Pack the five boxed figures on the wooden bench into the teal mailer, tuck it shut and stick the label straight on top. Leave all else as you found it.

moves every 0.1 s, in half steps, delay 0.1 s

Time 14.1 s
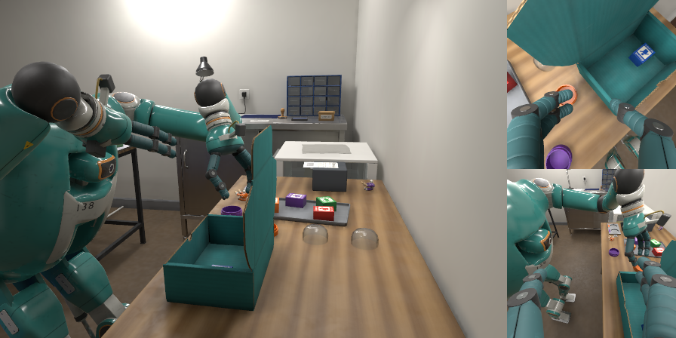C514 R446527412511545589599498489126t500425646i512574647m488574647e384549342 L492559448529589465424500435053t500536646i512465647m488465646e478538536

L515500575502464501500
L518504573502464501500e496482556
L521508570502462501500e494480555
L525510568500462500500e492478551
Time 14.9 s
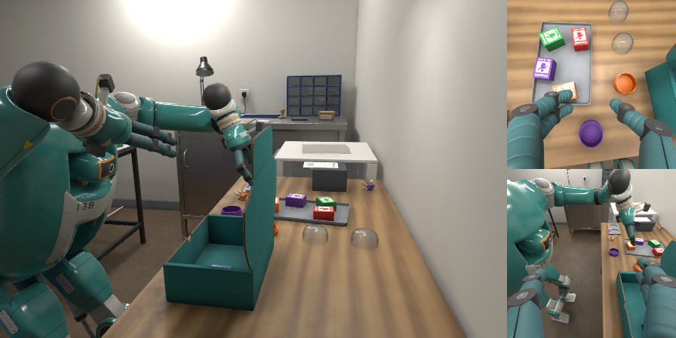C514 R446527412511545588599498489126t500425646i512574647m488574647e384549342 L504563479543590488472500404053t500536646i512465647m488465646e475533558

L534514552500470500500
L525512540500476500500
L515506523500486500500
L507502510500494500500
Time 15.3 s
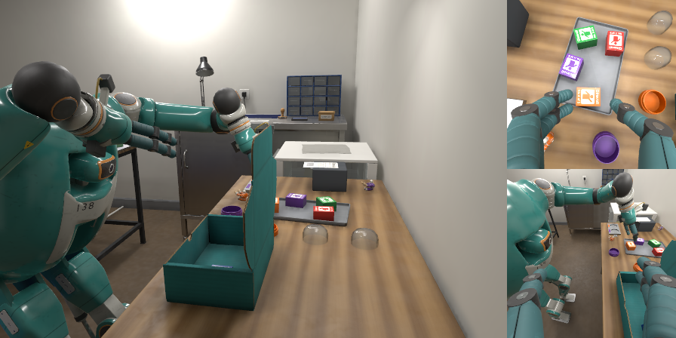C514 R446527412511545588599498489126t500425646i512574647m488574647e384549342 L509565489544590495490499400053t500536646i512465647m488465646e473533563

hold
hold
hold
L507524500501498498500t500506500i500494500m500494500
L514546501
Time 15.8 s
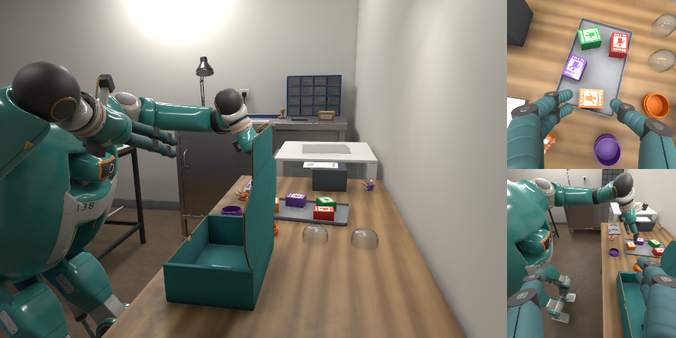C514 R446527412511545588599498489126t500425646i512574647m488574647e384548342 L510566489544590496491499400054t500536646i512465647m488465646e473534563

L514554501t500505500
L509552501
L504544501500500500500
L502534501
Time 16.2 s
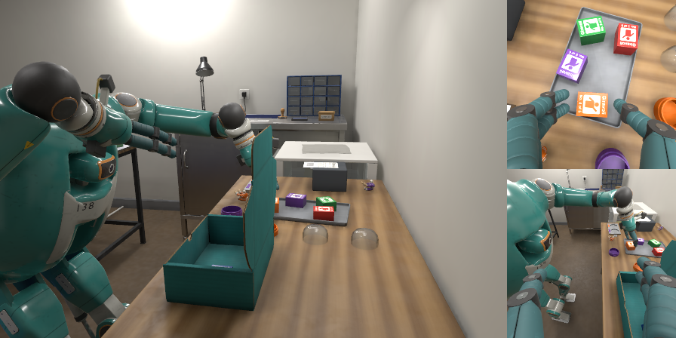C514 R446527412511545588599498489126t500425646i512574647m488574647e384549342 L512577489544589497492500400065t500541646i512460647m488460646e472539563

L500518500
hold
hold
hold
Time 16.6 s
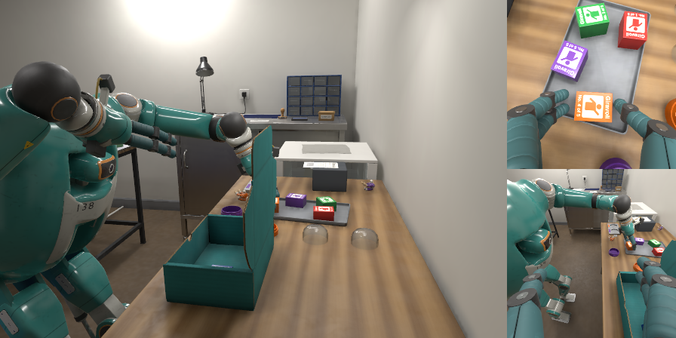C514 R446527412511545588599498489126t500425646i512574647m488574647e384549342 L513581489545589497492500400065t500542646i512460646m488460646e471540564

Lt500492500i500508500m500508500
Lt500488500i500512500m500512500
Lt500488500i500512500m500512500
Lt500496500i500503500m500503500
Lt500497499
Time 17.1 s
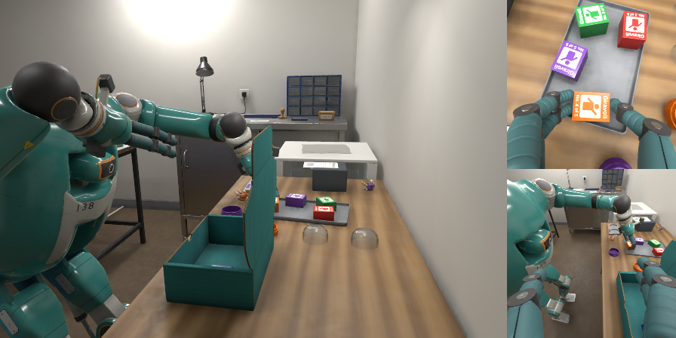C514 R446527412511545588599498489126t500425646i512574647m488574647e384549342 L513581489545589496492500400048t500533646i512468647m488468647e471540564

Lt500493498i500504499m500504499
Lt500491498i500506499m500506499
Lt500492498
Lt500491498i500508498m500508498
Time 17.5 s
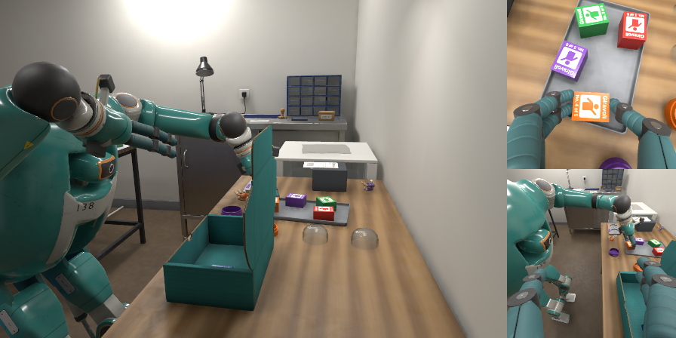C514 R446527412511545588599498489126t500425646i512574647m488574647e384549342 L513581489545589496492500400048t500532645i512468647m488467647e471540564

hold
L500488500
L500464500
L498446493500504500500
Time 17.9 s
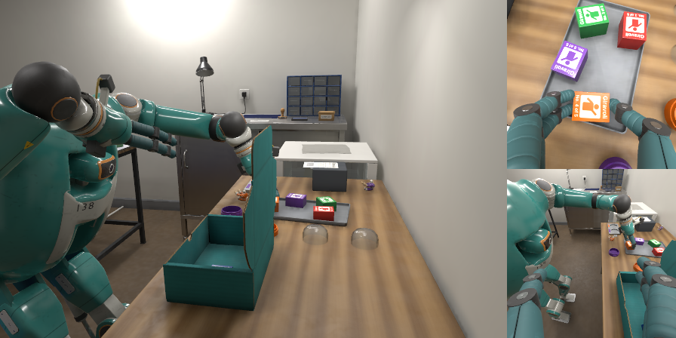C514 R446527412511545588599498489126t500425646i512574647m488574647e384549342 L513579489545589496492500400047t500532645i512468646m488468646e472539563

L491438479500514500500
L484448464500524500500
L481468451500530500500
L477482446500534500500
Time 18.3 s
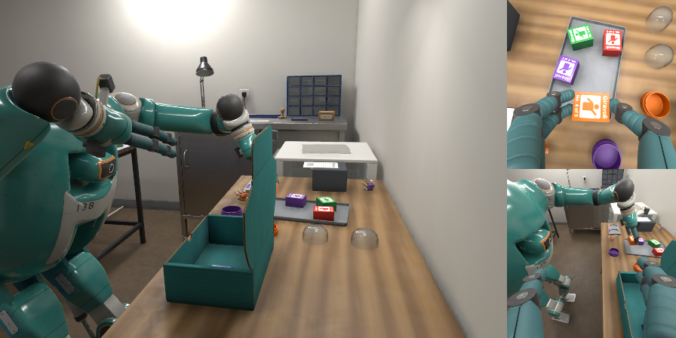C514 R446527412511545588599498489126t500425646i512574647m488574647e384549342 L510567483544589491479500402047t500532645i512468646m488468646e474534559

L476488445500536500500
L477486443500536500500
L477486443499536502500
L477486443499536502500
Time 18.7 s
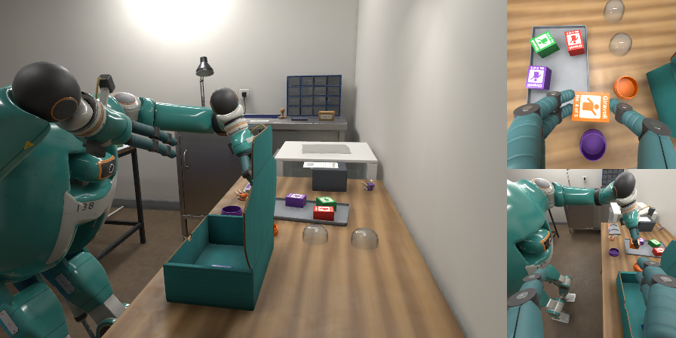C514 R446527412511545588599498489126t500425646i512574647m488574647e384549342 L505564471540589479454500411047t500532645i512468646m488468646e477533553

L479488445500536500500
L477488446500536500500
L479490445500536500500
L480490443500536500500
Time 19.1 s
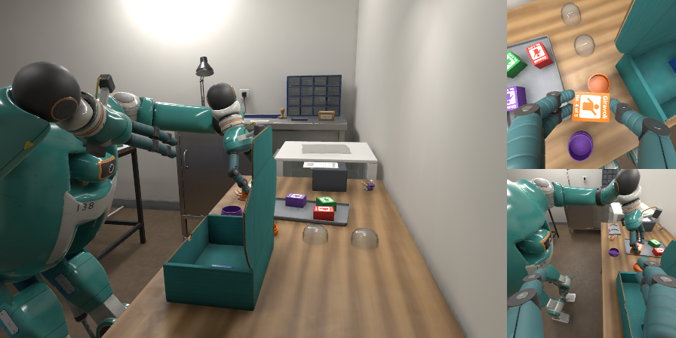C514 R446527412511545588599498489126t500425646i512574647m488574647e384549342 L499561458532590469431500428047t500532645i512468646m488468646e478532546

L482490443498536499500
L482492443498536499500
L484494441500534500500
L485498442500534500500
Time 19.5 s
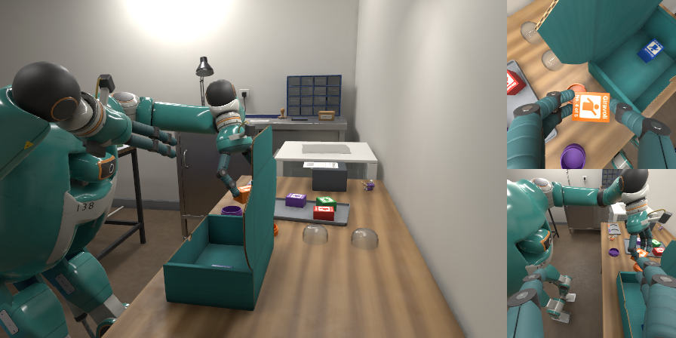C514 R446527412511545588599498489126t500425646i512574647m488574647e384549342 L495559445523590462414500449047t500532645i512468646m488468646e480532537

L486498441500536500500
L488500439500536500500
L489498440498536499500
L489500440497534500500
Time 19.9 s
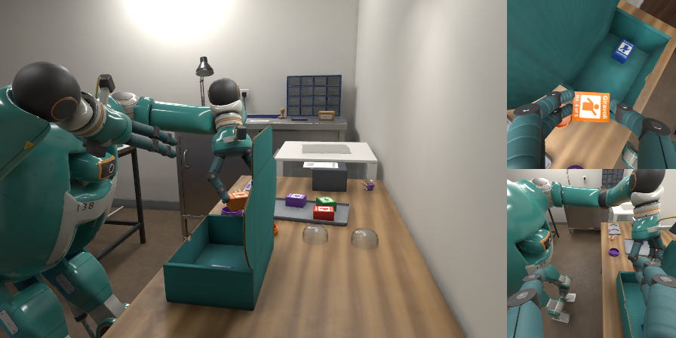C514 R446527412511545588599498489126t500425646i512574647m488574647e384549342 L492559432511590457403500474047t500532645i512468646m488468646e480531526

L489502437500534500500
L489502437500536500500
L490500439498536499500
L491500444498532499500
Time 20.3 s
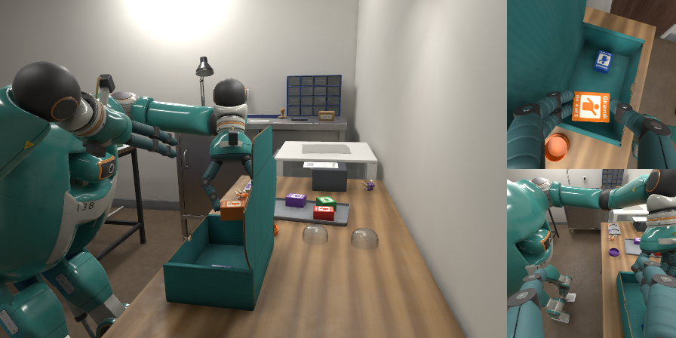C514 R446527412511545588599498489126t500425646i512574647m488574647e384548342 L489559418499590456400500501047t500532645i512468646m488468646e478529513

L491500454500528500500
L494502468500520500500
L497500483
L501500496498502499500
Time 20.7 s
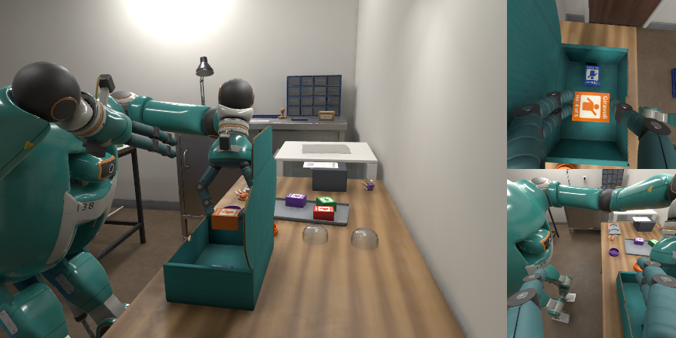C514 R446527412511545588599498489126t500425646i512574647m488574647e384549342 L487560409491590457402500520047t500532645i512468646m488468646e476528504

L501500498
L500500500500500500500
L500500500
hold
hold
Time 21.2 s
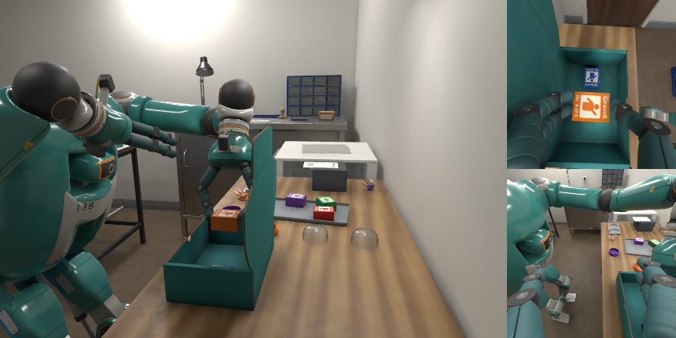C514 R446527412511545588599498489126t500425646i512574647m488574647e384549342 L487559409491589456402500520047t500532645i512468646m488468646e476528504

L500522497
L498548493
L498564493
L498564493
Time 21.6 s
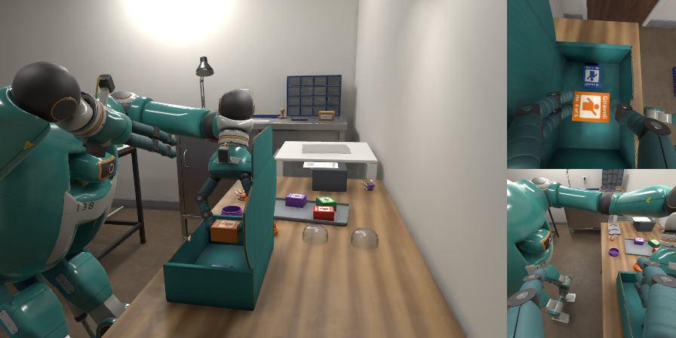C514 R446527412511545588599498489126t500425646i512574647m488574647e384549342 L487568408491590456402500520047t500532645i512468646m488468646e475532504

L497558490
L497550490
L498540493
L501528496
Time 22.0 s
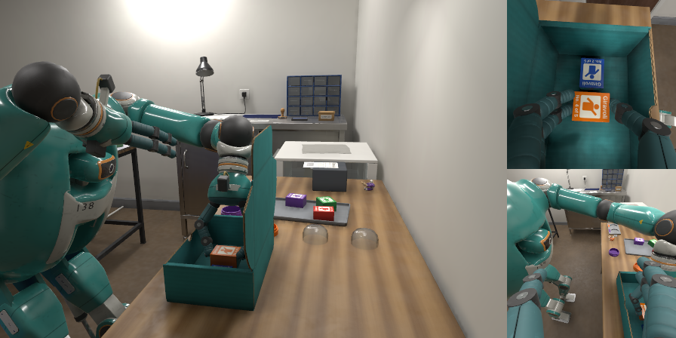C514 R446527412511545588599498489126t500425646i512574647m488574647e384549342 L486579406491589456402500520047t500532645i512468646m488468646e474538503

L501516498
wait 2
Lt500493499i500505500m500505500
Lt500498500i500502500m500502500
Lt500501500i500499500m500499500
Lt500502500i500498500m500498500
Lt500503500i500497500m500497500
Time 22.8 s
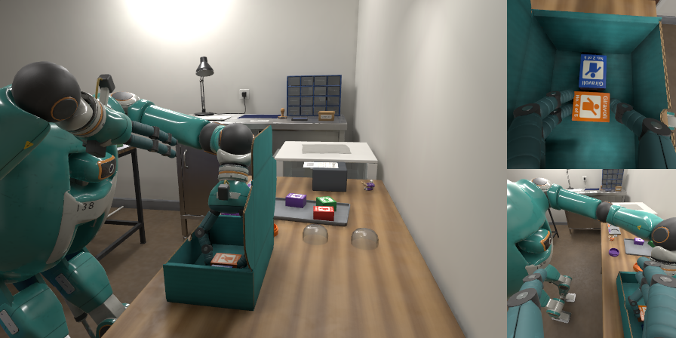C514 R446527412511545588599498489126t500425646i512574647m488574647e384549342 L486581406491589456402500520051t500534646i512466647m488466646e473539503

Lt500504500i500496500m500496500
Lm500497500
hold
L500496500
L499476502t500501500
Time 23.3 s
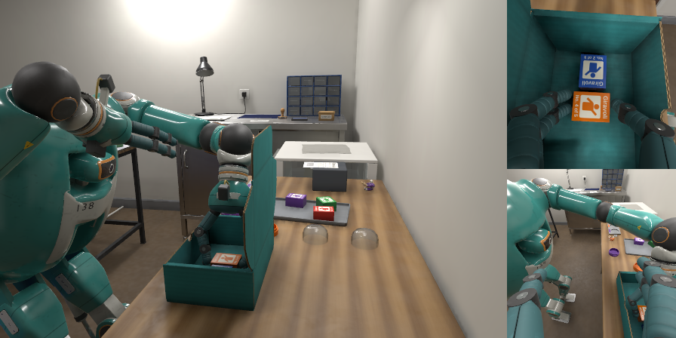C514 R446527412511545588599498489126t500425646i512574647m488574647e384549342 L486581406491589456402500520057t500538646i512463647m488463646e473539503

L500450503
L501426506e505466496
L503416512m500499500
L506428539500496500500
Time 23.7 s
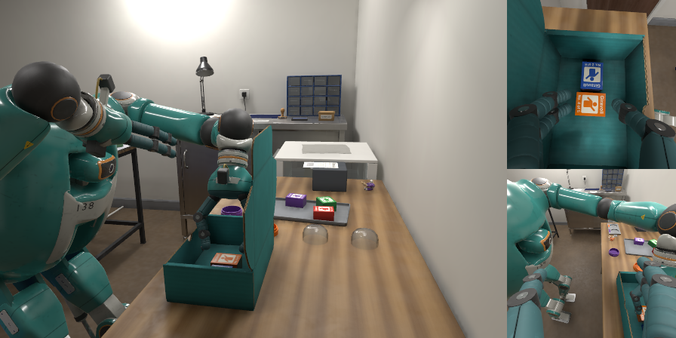C514 R446527412511545588599497489126t500425646i512574647m488574647e384548342 L486569407491589456402500520058t500538646i512463647m488463646e475532504

L508452568500494500500
L511474590500492500500
L513490601500490500500
L512500605499490502500
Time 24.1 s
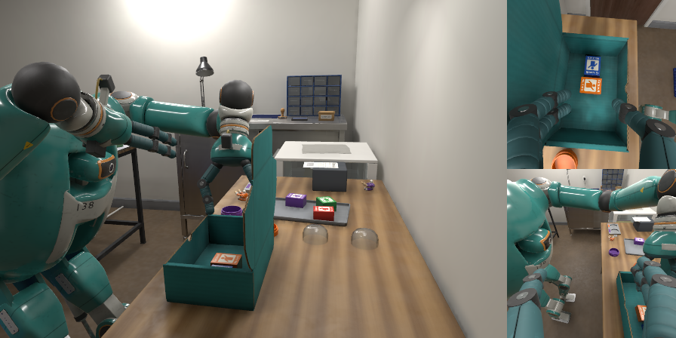C514 R446527412511545589599498489126t500425646i512574647m488574647e384548342 L488559422494589455401501515058t500538646i512463647m488463646e479531521

L513500604499492502500
L513500604502492501500
L514498602502490501500
L523500601500490500500
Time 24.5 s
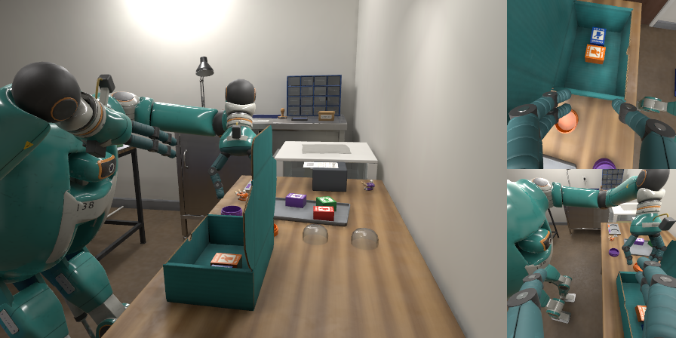C514 R446527412511545589599498489126t500425646i512574647m488574647e384548342 L492559445497589455400501507058t500538646i512463647m488463646e479533543

L535502598499490502500
L551504589499490502500
L565506577500490500500
L580508563500490500500
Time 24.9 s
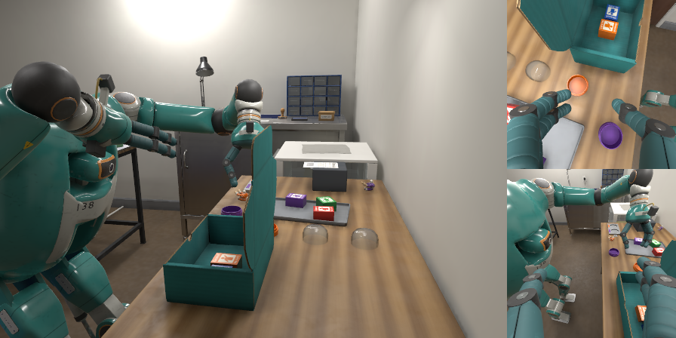C514 R446527412511545588599498489126t500425646i512574647m488574647e384548342 L501560466500589454400500499058t500538646i512463647m488463646e474533560

L588510552500490500500
L592510547500490500500
L593510546498490499500
L594510544498490499500
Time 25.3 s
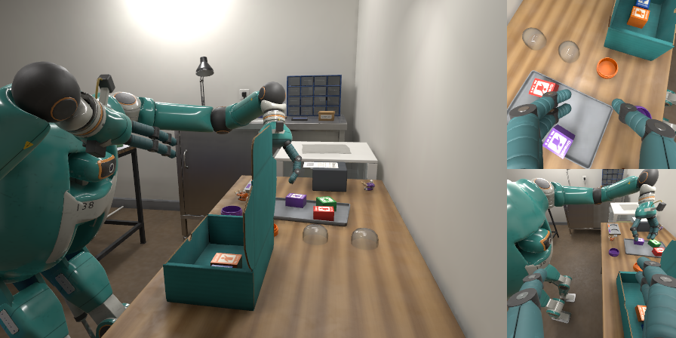C514 R446527412511545588599498489126t500425646i512574647m488574647e384548342 L521562478503588453400500492058t500538646i512463647m488463646e474532561

L594510544500490500500
L594510544501490498500
L588510542500490497500
L567508534500490497500
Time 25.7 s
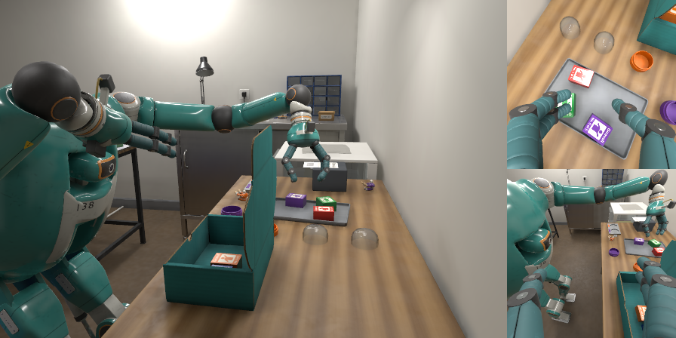C514 R446527412511545588599498489126t500425646i512574647m488574647e384548342 L542564487507588453401499485058t500538646i512463647m488463646e477530553

L545506523
L526502512
L512500504500498500500
hold
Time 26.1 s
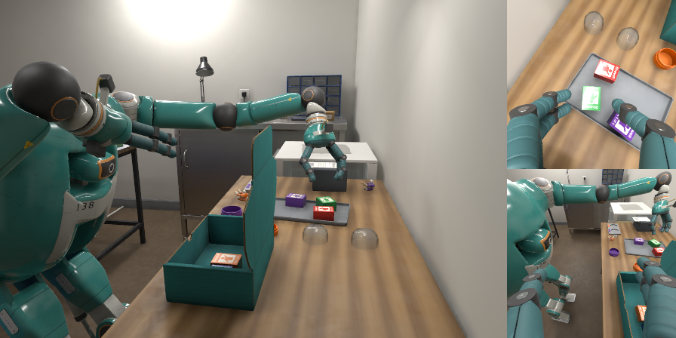C514 R446527412511545588599498489126t500425646i512574647m488574647e384548342 L550565491509588453402500482059t500538646i512463647m488463646e478528549

hold
L500500500
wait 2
L499516494t500498500i500502500m500501500
L498532489t500494500i500504500m500504500
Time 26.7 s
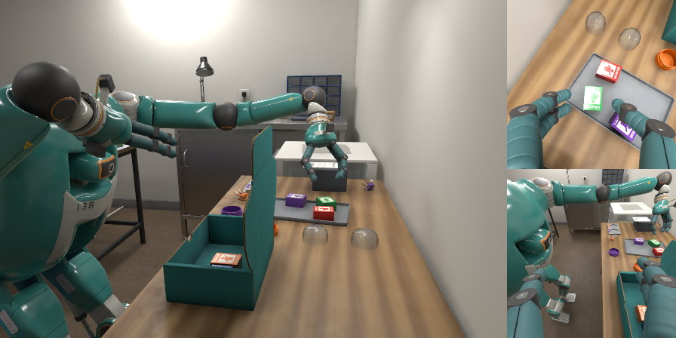C514 R446527412511545588599498489126t500425646i512574647m488574647e384548342 L551565491509588453402500481058t500538646i512463647m488463646e478528549

L498544486t500498500i500501500m500501500
L498546486t500495499i500504500m500504500
L500544490t500501500i500499500m500501500
L501538496i500499500
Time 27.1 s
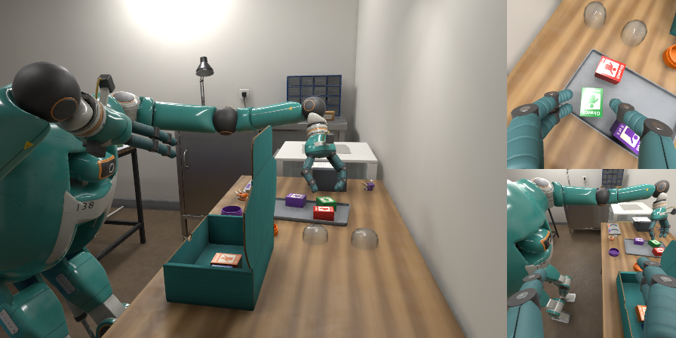C514 R446527412511545588599498489126t500425646i512574647m488574647e384548342 L550575489509588453402500481051t500534645i512466647m488465646e478533548

L500530500i500499500m500499500
L500522500
L500512500
hold
